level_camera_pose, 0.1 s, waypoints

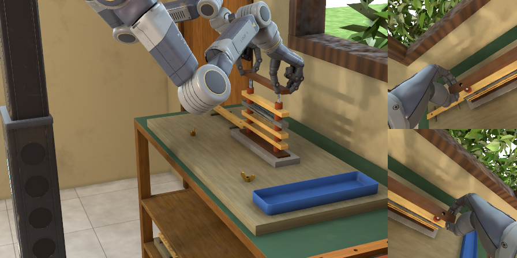R 237 429 1578, -5 100 6, 94 2 35, 19, tips 15 29 124, 23 63 125, 7 63 126, -10 42 56, -22 41 52. L 156 428 1793, 1 100 -7, -93 -2 -35, 19, tips 15 -29 124, 24 -63 125, 6 -63 125, -10 -41 57, -22 -41 51. Base. Camera 675, -1 32 95, 100 2 0
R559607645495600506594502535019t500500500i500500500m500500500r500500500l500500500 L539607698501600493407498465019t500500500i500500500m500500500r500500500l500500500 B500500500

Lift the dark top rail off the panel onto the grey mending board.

R559606644496600506593502536004t502517494i499492498m499490496l501498502 L539606698500600492406497465004t501483495i499508498m499508497r500498499
